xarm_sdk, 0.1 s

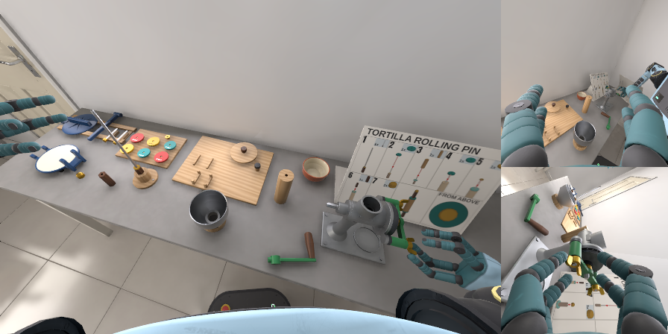R 223 -428 967, 66 74 -13, 35 -14 93, 41, tips 19 -32 132, 19 25 131, -19 25 131, -19 -26 131. L 411 347 1231, 34 -94 -7, -90 -34 26, 112, tips 19 66 131, 19 -66 131, -19 -66 131, -19 66 131. Base. Camera 125 -5 1442, 61 -4 -79, -7 -100 0
right.set_servo_cartesian([222.8, -427.5, 967.2, 98.1, -20.4, 135.7])
right.set_gripper_position(310)
right.move_thumb(19.2, -31.5, 131.8)
right.move_index(18.6, 25.5, 130.8)
right.move_middle(-18.6, 25.5, 130.7)
right.move_ring(-18.6, -26.4, 131.0)
left.set_servo_cartesian([411.0, 347.1, 1231.4, 105.2, -74.5, 5.2])
left.set_gripper_position(850)
left.move_thumb(18.5, 66.1, 131.0)
left.move_index(18.6, -66.1, 131.0)
left.move_middle(-18.6, -66.1, 131.0)
left.move_ring(-18.6, 66.1, 131.0)
base.move(0.0, 0.0, 0.0)

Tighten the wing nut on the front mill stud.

right.set_servo_cartesian([224.2, -423.6, 958.7, 93.0, -17.7, 148.4])
right.set_gripper_position(257)
right.move_thumb(19.2, -23.5, 130.8)
right.move_index(18.6, 26.5, 130.8)
right.move_middle(-18.6, 25.8, 130.8)
right.move_ring(-18.6, -25.6, 131.0)
left.set_servo_cartesian([411.4, 346.7, 1231.3, 105.4, -74.5, 4.9])
base.move(0.1, -0.1, 0.0)
